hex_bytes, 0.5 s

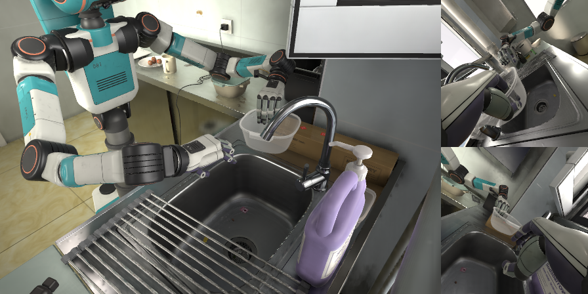R -28 440 526, 31 88 36, 69 -47 55, 46, tips 15 17 122, 21 78 123, 4 78 123, -12 78 120, -28 80 107. L 123 481 796, -15 91 -38, 39 40 83, 0, tips 17 -44 121, 20 -58 122, 4 -50 122, -12 -49 119, -27 -51 106. Camera 615, -2 60 80, 100 3 0

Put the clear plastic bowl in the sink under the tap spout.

7916419329048455C680380080080080080080080080080080080080080080080086D443C5D781924A2BFFF7F3801801800800800800800800800800800800800800
